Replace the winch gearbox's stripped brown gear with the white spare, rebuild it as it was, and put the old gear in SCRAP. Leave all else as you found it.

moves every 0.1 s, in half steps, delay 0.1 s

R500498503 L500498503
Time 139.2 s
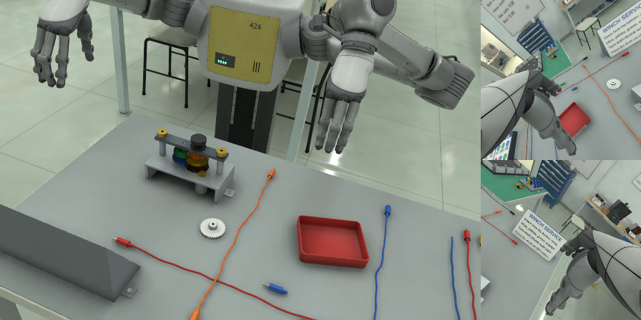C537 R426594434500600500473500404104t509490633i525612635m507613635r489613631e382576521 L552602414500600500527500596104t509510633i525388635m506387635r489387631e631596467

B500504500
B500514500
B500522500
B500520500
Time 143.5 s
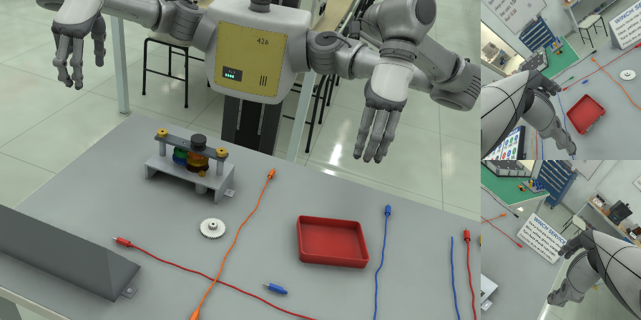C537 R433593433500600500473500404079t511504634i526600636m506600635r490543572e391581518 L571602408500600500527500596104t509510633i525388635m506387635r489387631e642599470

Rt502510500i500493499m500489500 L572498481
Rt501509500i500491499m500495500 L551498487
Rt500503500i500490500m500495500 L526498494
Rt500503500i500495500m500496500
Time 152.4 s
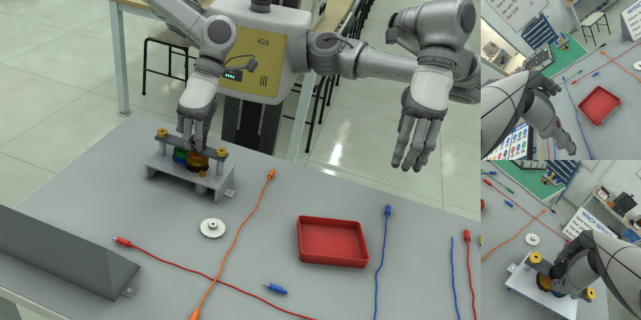C537 R489632435500600500464501407027t515526634i526569636m507570636r490543571e425555505 L585602405500600500527500596104t509510633i525388635m506387635r489387631e650598478

Rt505543481i497480492m499478489r500500497
Rt504540482m499477488r500500497
R501492504t504538483i496479492m499475488r500500497
R501484504500500500500t504537483m498474487r500500497
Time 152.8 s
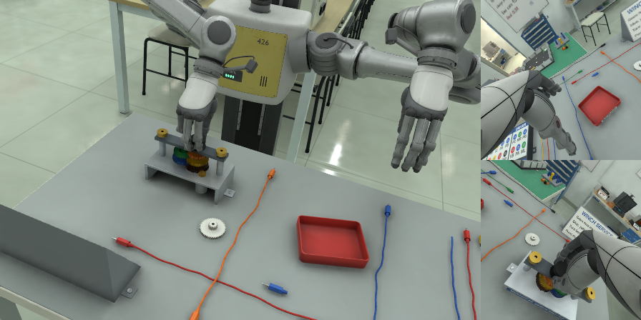C537 R489632435500600500464500407021t516532633i526568635m508571636r489543568e424555505 L585602405500600500527500596104t509510633i525388635m506387635r489387631e650598478

R502476503t504538484r500500497
R504470502t504538483r500501497
R501474504t504537483m493474486r500501497e505488506
R500478503t504537483r500501497
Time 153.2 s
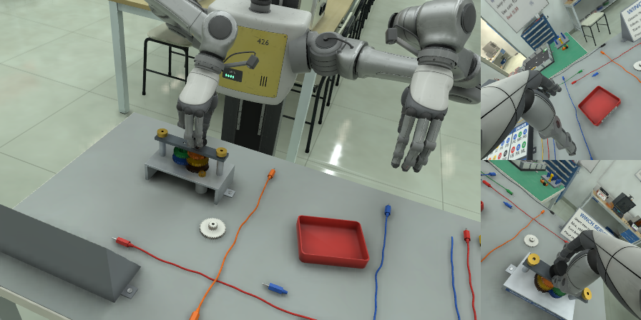C537 R489629435499600500464500407021t516532633i526567635m512571636r489544564e425553506 L585602405500600500527500596104t509510633i525388635m506387635r489387631e650598479

R498482501t505537483r500501498
Rt504537484m501477488
Rt504537484r500502499
Rt504537484
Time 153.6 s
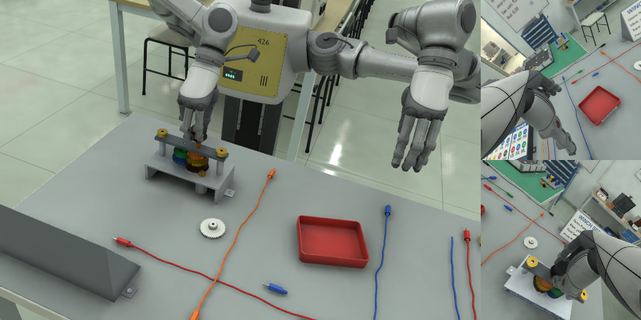C537 R489626435500600500464500407019t516532633i525567635m505569636r489545561e425551507 L585602405500600500527500596104t509510633i525388635m506387635r489387631e650598478

Rt504537484m497476487
R494492502t503531488i497484494m497480489
R488480502t501523493i498487496m499484492
R466478496t500517495i499490497m503488494
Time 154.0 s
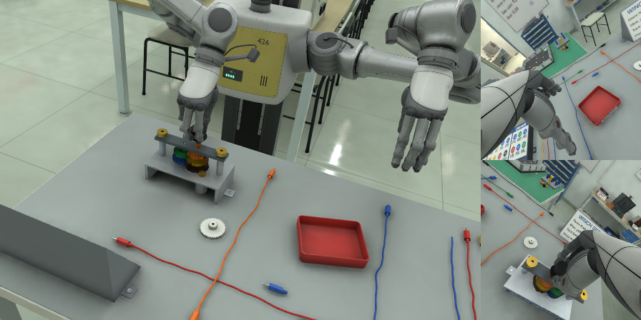C537 R489625435500600501464501407019t516532633i525567635m503568636r489547560e425551507 L585602405500600500527500596104t509510633i525388635m506387635r489387631e650598478

R434488491t500514497i498492498m501489495
R408502487t500512497i498494498m501490495
R398512484t499511498m500491496e443524528
R401520484t499510498i499495499m500492496e447524527
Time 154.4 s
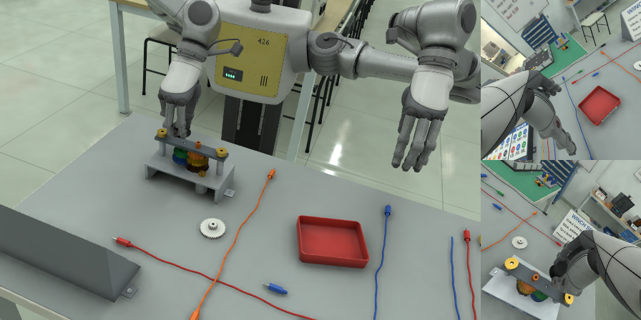C537 R480623433500600501463500407021t515530633i526567635m506569636r489547560e417553512 L585602405500600500527500596104t509510633i525388635m506387635r489387631e650598478

R402526486t499509498i499496499
R402530486498502501500t499509498
R404536485t499508498m500493496
R408542487t499508498i499497499
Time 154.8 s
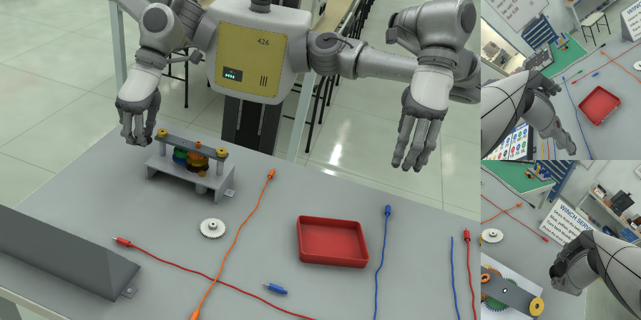C537 R457628429500600501463500407022t515530634i526567635m507569636r489547560e405559517 L585602405500600500527500596104t509510633i525388635m506387635r489387631e650598479

R412548486t499508499m500493497e463536514
R417556489t499508498e467538510
R426566490t499508498e470544504
R440576492t499508498e475548497
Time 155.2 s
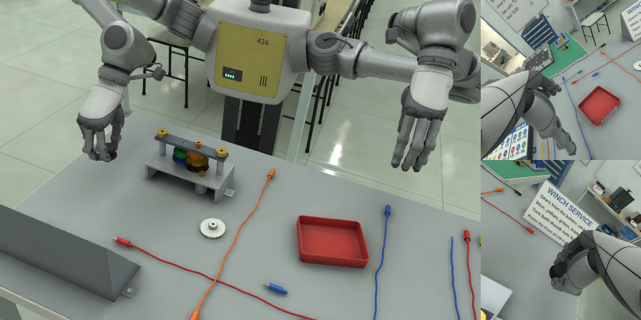C537 R438639425500600500463500407023t515529634i526567635m507569635r489547560e397567521 L585602405500600500527500596104t509510633i525388635m506387635r489387631e650598479

R458582495t499508499e481548489
R476572499t499508499
R490554500t499508499
R497530502t499508498
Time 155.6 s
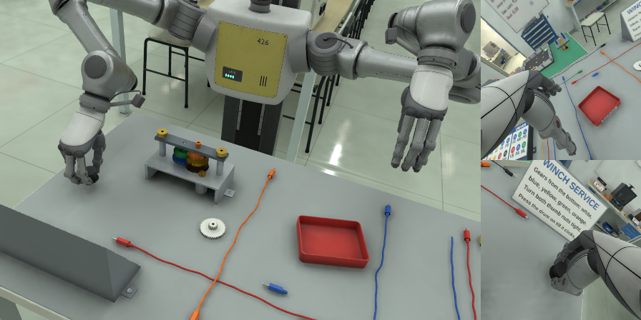C537 R429655423500600501463500407023t515529634i526567635m507569636r489547560e392576520 L585602405500600500527500596104t509510633i525388635m506387635r489387631e650598479

R500512503t499508498
Rt499508498
Rt498508498
Rt498508498
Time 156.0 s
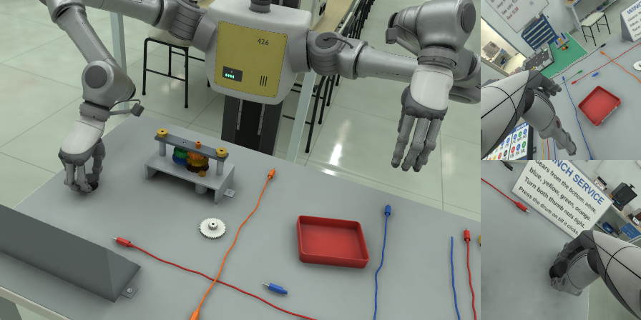C537 R428659423499600500463500407023t515529634i526567635m507569635r489547560e392578519 L585602405500600500527500596104t509510633i525388635m506387635r489387631e650598479

Rt499504499i500499500m500497499
R501498502t500501500i500501500m500500501
Rt500499500m500501500
Ri500501500m500501500
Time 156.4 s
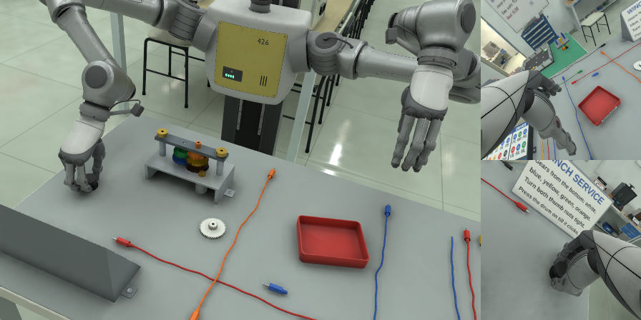C537 R428659423499600500463500407024t515529634i526568635m507569636r489547560e392578519 L585602405500600500527500596104t509510633i525388635m506387635r489387631e650598479

R500498503t500499500i500501500m500502500
Rt500499500i500501500m500502500
Rt499495500i500506500m500506500
Rt499492500i500512500m500511500r500498505
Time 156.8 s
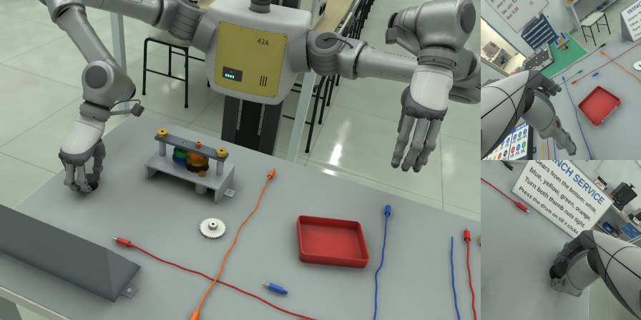C537 R429659423500600500463500407027t515527634i526569635m507571636r489547560e392578519 L585602405500600500527500596104t509510633i525388635m506387635r489387631e650598479

R500488503t498490500i500513500m500512500r500497507
R500472503t499492500i500511501m500510500r500497507
R502452503500502500500r500499506
R504440505500508500500t500499500e514466504
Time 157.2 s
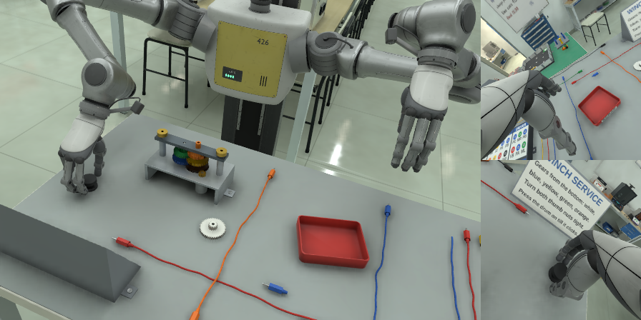C537 R429657423500600500463500407050t513517634i526583635m507584636r489544567e392577520 L585602405500600500527500596104t509510633i525388635m506387635r489387631e650598479

R512432508500518500500e523460497
R525430516500528500500r500500501e531456491
R540434522500536500500
R548440525501538502500
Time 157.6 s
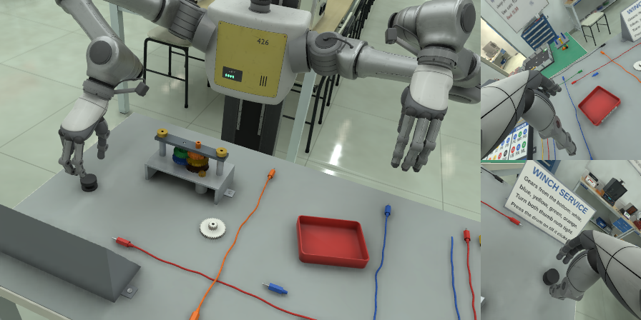C537 R431645424500600500455500411054t513516634i526586636m507586636r489544571e395569521 L585602405500600500527500596104t509510633i525388635m506387635r489387631e650598479

R552448527501538502500
R552454527501538502500
R554458529500538500500
R555462531500538500500e561460474
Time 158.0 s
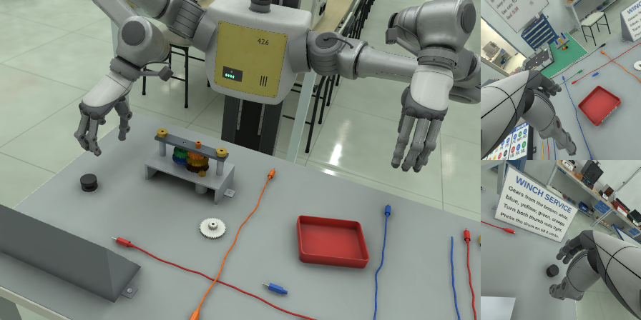C537 R442633430500600500430500428053t513516634i526586636m507586636r489543571e404561517 L585602405500600500527500596104t509510633i525388635m506387635r489387631e650598479

R556468532503540500500
R558470531503538500500
R555476531501538502500
R554482529500538500500
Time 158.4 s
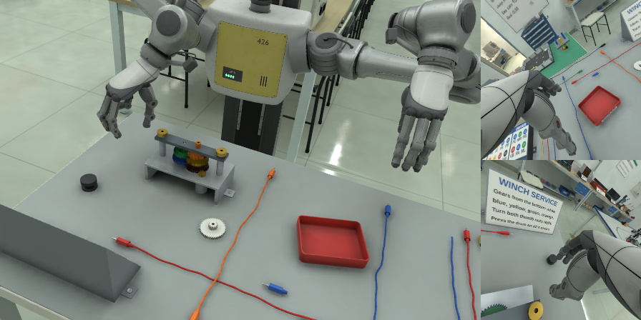C537 R452626435500600500415500447053t513516634i526586636m507586636r489543571e416553513 L585602405500600500527500596104t509510633i525388635m506387635r489387631e650598478

R550490527500538500500
R546498525500538500500
R537510521501536502500
R525526516503530500500
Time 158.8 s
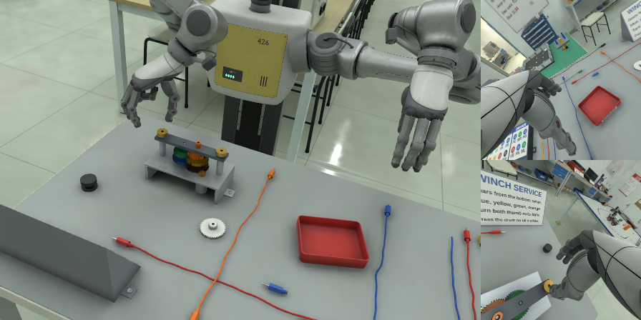C537 R464623441500600499403500475053t513516634i526586636m507586636r489543571e427548509 L585602405500600500527500596104t509510633i525388635m506387635r489387631e650598478

R512536508502520499500
R502540506
R500530503500520500500e522510480
R500514503500552500500e562488482
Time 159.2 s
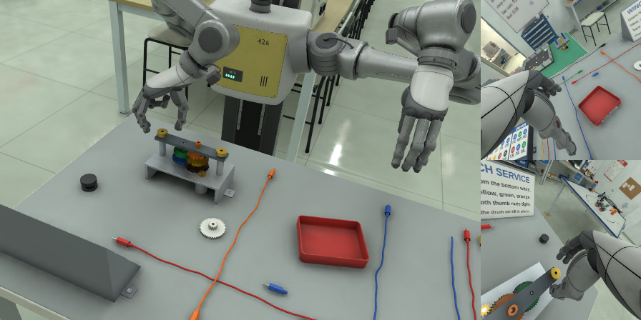C537 R467630443500600500400500491053t513516634i526586636m507586636r489543571e432550504 L585602405500600500527500596104t509510633i525388635m506387635r489387631e650598478

R501502502500576500500e600470487
R501496502500584500500e605474488
R498496501500586500500e588494482
R495498504501586502500e592502481
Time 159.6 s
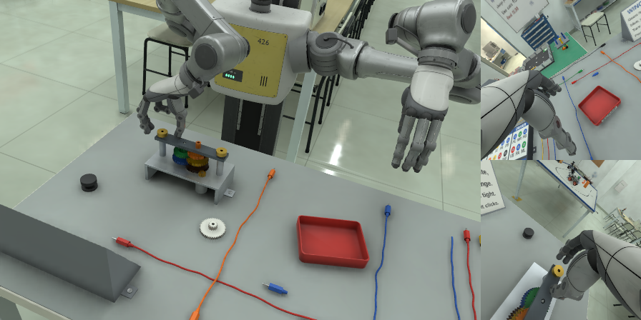C537 R468632443500600500407500537053t513516634i526586636m507586636r489543571e449546502 L586602405500600500527500596104t509510633i525388635m506387635r489387631e650598478

R497498502500568500500e588502489
R501496502498534501500
hold
hold
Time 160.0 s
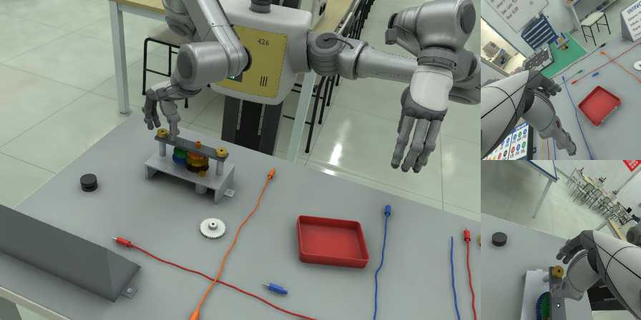C537 R468632443500600500434500575053t513516634i526586636m507586636r489543571e464545501 L585602405500600500527500596104t509510633i525388635m506387635r489387631e650598478

hold
hold
Rt500502500i500497499m500498499
Rt501505500i500494499m500495499
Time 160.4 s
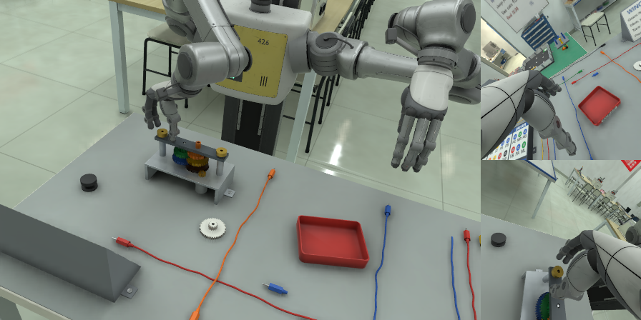C537 R467632443499600500434499575053t513516634i526585636m507586636r489543571e464545501 L585602405500600500527500596104t509510633i525388635m506387635r489387631e650598478

Ri500494500m500495500
Rt501504500i500495500m500496500
Rt501504500i500495500m500496500
Ri500495500m500495500
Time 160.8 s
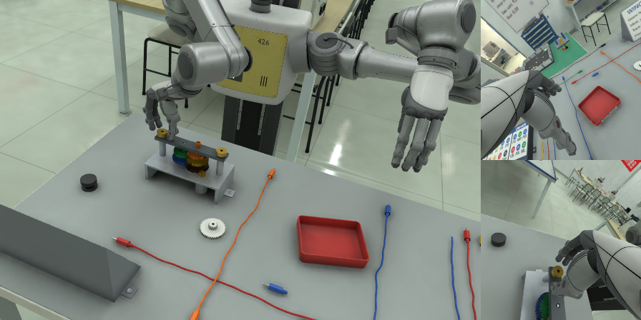C537 R467632443499600500433499575042t514521634i526578635m507580635r489543571e464545501 L585602405500600500527500596104t509510633i525388635m506387635r489387631e650598478

Rt501504500i500495500
Rt501504500i500495500m500496500
Ri500495500m500495500
Rt501504500i500495500
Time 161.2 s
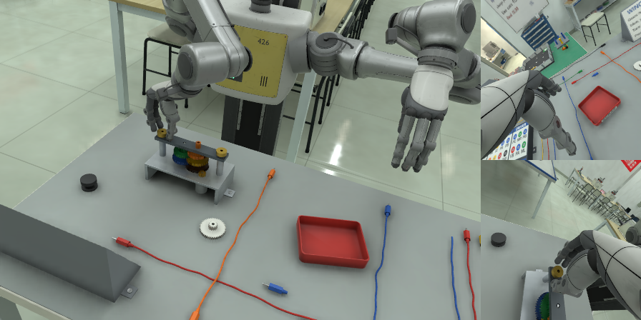C537 R467632443499600500433499575033t514525634i526573635m507576635r489543571e464545501 L585602405500600500527500596104t509510633i525388635m506387635r489387631e650598478

Rt501504500i500495500m500496500
Ri500495500m500495500
Rt501504500i500499500
Rt501504500m500495500
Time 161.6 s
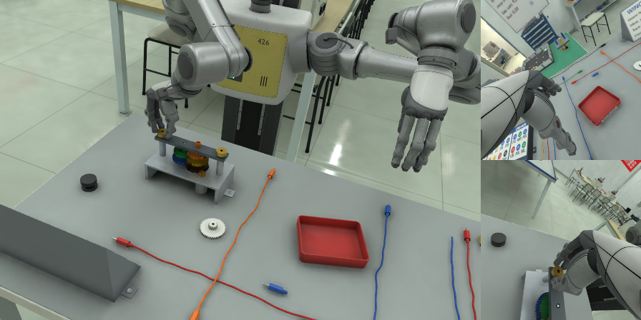C537 R467632443499600500433499575022t515530634i526567636m507569635r489543571e464545501 L585602405500600500527500596104t509510633i525388635m506387635r489387631e650598478

Rm500495500
Rt500499500m500498500
Rt500508498i499494498m500497498r500500499
Rt502518495i498489497m500493496r500500497
R500500503500492500500t502525491i497486495m500489494
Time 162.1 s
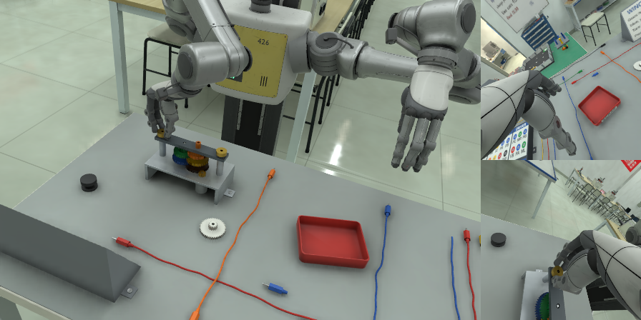C537 R467632443499600500433499575017t516533634i526567635m507566635r489543570e464545501 L585602405500600500527500596104t509510633i525388635m506387635r489387631e650598478

R500498503499454498500t501516495i498491497m500492497r500500497
R498498504500412497500t501515495r500500497e489466532
R498498504500390500500t501516495r500500497
R498498504500384500500t501519493i498489496m499491496r500500497
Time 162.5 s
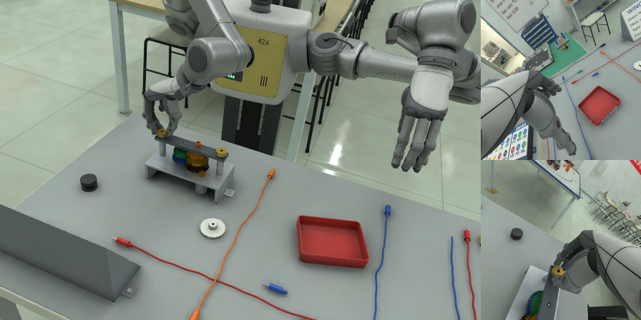C537 R467632443500600500409500541016t516534634i526566635m507565635r489544566e462541504 L585602405500600500527500596104t509510633i525388635m506387635r489387631e650598478

R498498504500384500500t502522492i498488496m499490495r500501497
R497498502499384498500t502523492r500501497
R498498504499386498500t501522492e409484552
R498498504499386498500t501523492r500501498
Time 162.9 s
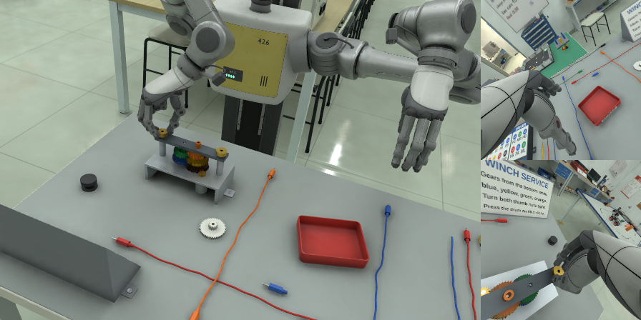C537 R467632443499600501405500470015t516534634i526565635m506565634r489544563e450534515 L585602405500600500527500596104t509510633i525388635m506387635r489387631e650598478

R498500504500384497500t501522492m500491496e356532540
R497500502500384497500t501522492m500490496r500501499
R496498501499384496500t501521492r499501499
R497500502498388497500t501522492
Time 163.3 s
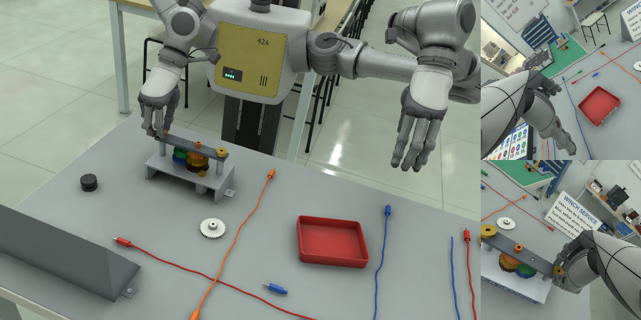C537 R467632444499600501468501405014t516535633i526566635m506565634r489546561e424538524 L585602405500600500527500596104t509510633i525388635m506387635r489387631e650598478

R497500502498400497500t501522492e430536530
R497500502500416497500t501521492
R497500500502424499500t500521492e479516506
R497500500500428497500t500521492e457550491
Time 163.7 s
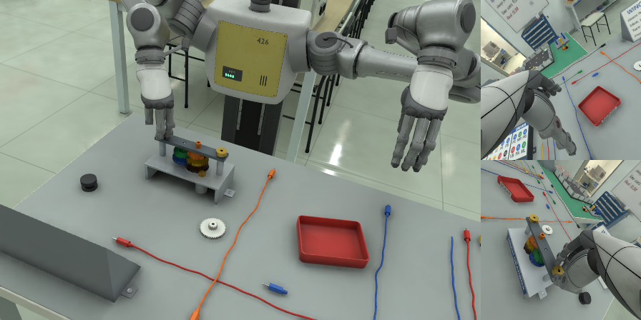C537 R467632444499600500535501406014t516535633i526566635m506565635r488546560e408544531 L585602405500600500527500596104t509510633i525388635m506387635r489387631e650598479

R497500500499428498500t500522492e433590477
R497500500500424500500t500522492m500491496e427616463
R497500500502414499500t500523492e446624448
R498500501502404499500t500523492
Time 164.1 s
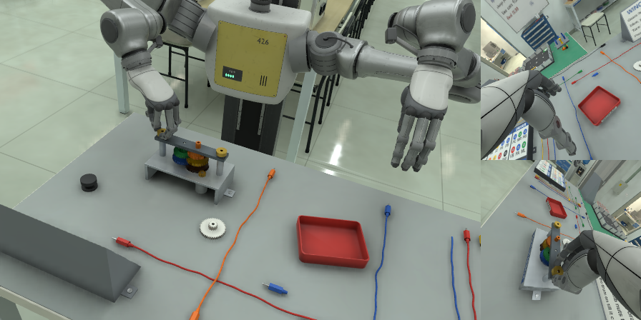C537 R467632443499600500578501438015t516534633i526566635m506565634r488546560e397559528 L585602405500600500527500596104t509510633i525388635m506387635r489387631e650598479

R498500501502394499500t500522492
R500500500502388499500t500522492e530574410
R500500500503384500500t500522492
R500500500501384502500t500522492e571546403
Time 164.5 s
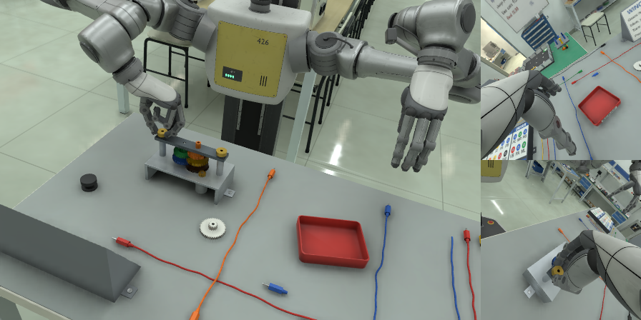C537 R467632443500600499600500498014t516534633i526566635m506565634r488546560e395578514 L585602405500600500527500596104t509510633i525388635m506387635r489387631e650598479

R500500500503412500500t500522492
R501500502503456500500t500522492
R500500503t499522492
Rt499522492
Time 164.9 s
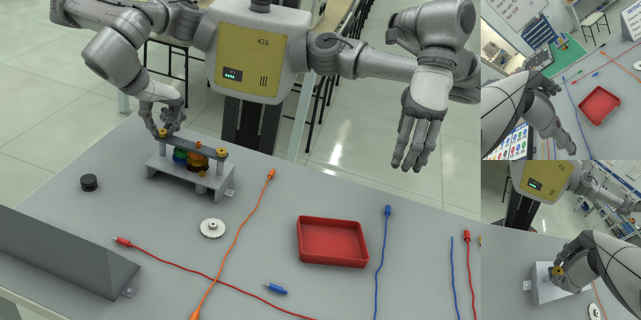C537 R467632443501600500583499556014t516534633i526566635m506565634r488546560e405585501 L585602405500600500527500596104t509510633i525388635m506387635r489387631e650598479

Rt499521493m500492497
Rt499510497i499494498m500496498
R500498503500504503500t500500499i500501500m500501500
R498498501500518503500t500499500
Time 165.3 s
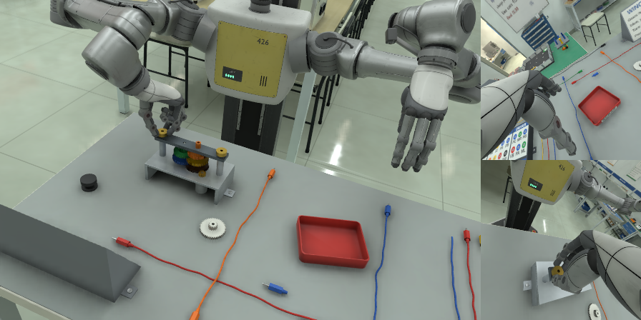C537 R467632443501600500583499556015t516534634i526566635m506565635r488546560e406585501 L585602405500600500527500596104t509510633i525388635m506387635r489387631e650598479

R498496501500538500500i500501500m500501500
R497498502500564500500i500501500m500501500e462480545
R497498502500590500500t500499500i500501500m500502500
R498498504498606501500t500497500i500504500m500504500e451454580
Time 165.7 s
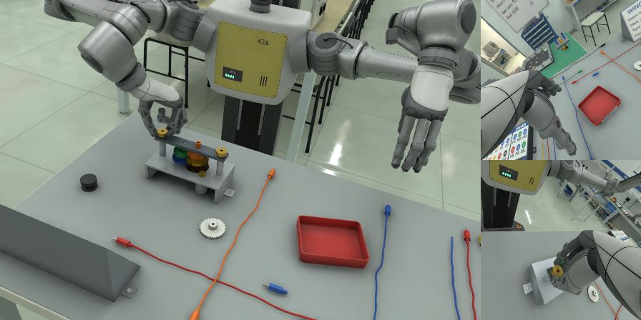C537 R467632443499600501597500525019t516532634i527568635m506567635r488546560e401583506 L585602405500600500527500596104t509510633i525388635m506387635r489387631e650598479

R497498505497610500500e463438583
R499496506499604498500m500503500r500499502
R498498504499596498500i499501500m500502500r500499505
R500500503497590500500m501502500r501499506e523418548
